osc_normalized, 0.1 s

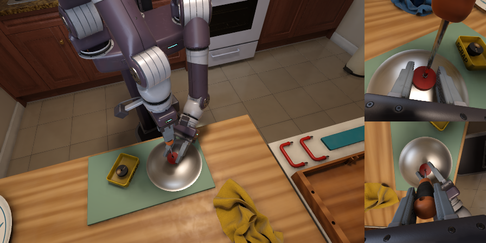R 468 -113 233, 1 0 -100, -100 -3 -1, 32. L 469 -108 69, 45 -74 -51, -86 -52 -1, 40. Base. Camera 768 -190 693, -54 24 -81, 47 88 -5

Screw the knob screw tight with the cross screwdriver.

[-0.002, 0.002, -0.001, 0.002, 0.006, -0.342, 1.00, 0.000, 0.000, 0.000, 0.000, 0.000, 0.000, 0.36, 0.000, 0.000, 0.000]
